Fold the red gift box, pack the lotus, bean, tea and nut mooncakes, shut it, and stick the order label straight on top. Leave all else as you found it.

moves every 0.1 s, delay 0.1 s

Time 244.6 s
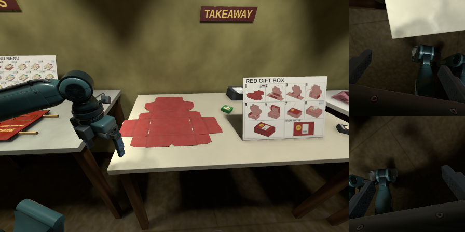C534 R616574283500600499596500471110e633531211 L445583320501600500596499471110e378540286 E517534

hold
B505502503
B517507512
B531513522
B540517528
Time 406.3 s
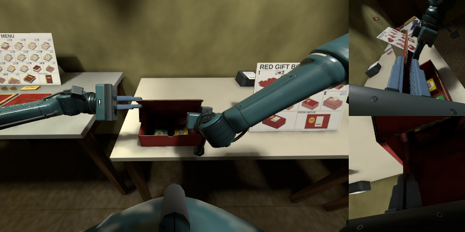C542 R523587342500558582400495503002e581507299 L474561331600500502501573432003e375543272 E500542

hold
hold
hold
R500500501500501500514
hold
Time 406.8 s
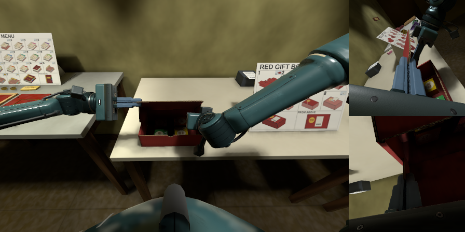C542 R523587342500557582400495503006e581507300 L474561331600500502501574432002e375543272 E500542

hold
hold
R500497495500499500500
R500490486499498499500
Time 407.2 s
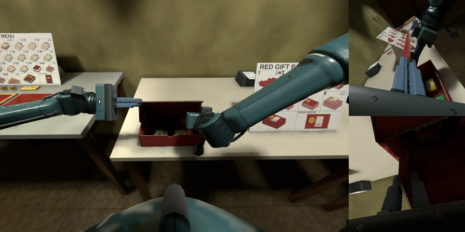C542 R523586341500557582400495503016e581506299 L475561331600500502501574432002e375543272 E500542

R502485483498496498503
R506485487496493496500
R511489494494489494505e532494480
R514491500493486493500e544506478
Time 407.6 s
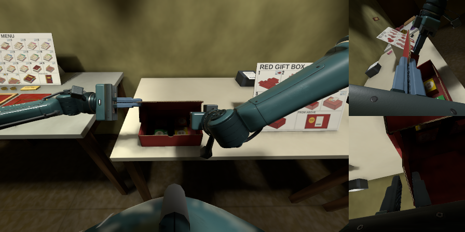C542 R526580336495562578400501493023e589502293 L475561331600500502501574432002e375543272 E500542

R517492503493485492504e547513477
R518492504492485492500e543514475
R516492504492484492503e536514476 L500501500502500500500
R512492503492484492500e527512480 L500502499505500500500
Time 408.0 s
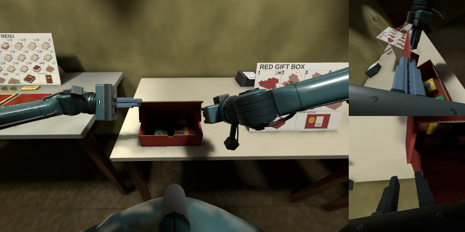C542 R533577337486571569405509471030e607507283 L474561331600500502501574433002e375543272 E500542

R508490502492484491504e516504485 L500504498510500500500
R504489501493484491500e507494488 L500507496515500500500
R499488500493484492504e500489492 L500508496519500500500
R496488499492484492500e496489496 L500509496520500501500
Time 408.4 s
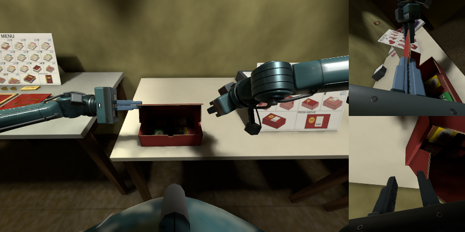C542 R534572338480580556416515448038e612506278 L474563329600500502501586448002e375545271 E500542

R493487499492484492503 L500509496520500501500
R492487499492483491500 L500509497521500501500
R491487498492484492504 L500509497521500501500
R491487498492484492500 L500509498520500501500
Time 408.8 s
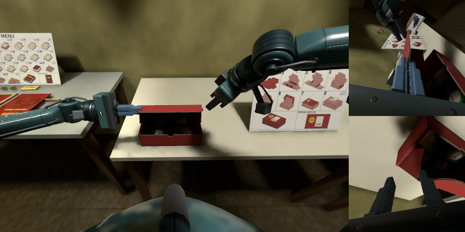C542 R531566337478588541432517428045e608503279 L474566328600500501501597475002e374548270 E500542

R491487498492484492504 L500510498520500501500
R490488498492485492500 L500510499520500501500
R488490499493486492503 L500510500520500501500
R484493499494486493500 L500510500520499501500
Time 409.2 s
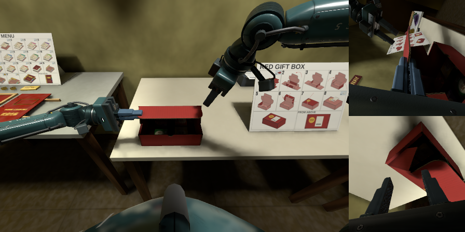C542 R527561336481595526452514414052e602501283 L474570327600500501500600503002e374551270 E500542

R480496500494487494504 L500510501520499501500e501502501
R477498500494489495500 L500509501520499501500e501502501
R474501501495490495504 L500509502520500501500e501506500
R471503501496491495500 L500510502520500501500
